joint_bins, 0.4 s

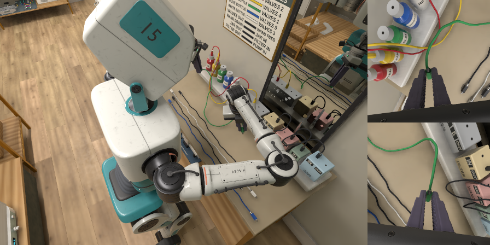R joints 91 25 -88 105 72 -91 27, 492 -70 146, 33 -4 -94, 75 -59 29, 13. L joints 94 68 -89 99 82 -79 -22, 530 384 161, 31 1 -95, -77 -59 -26, 13. Torso joints 327. Base. Camera -33 -473 942, 29 55 -78, 88 -48 -1

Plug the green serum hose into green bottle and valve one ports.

119 90 130 121 87 139 199 1 117 140 141 121 139 167 144 0 130 128 128 128
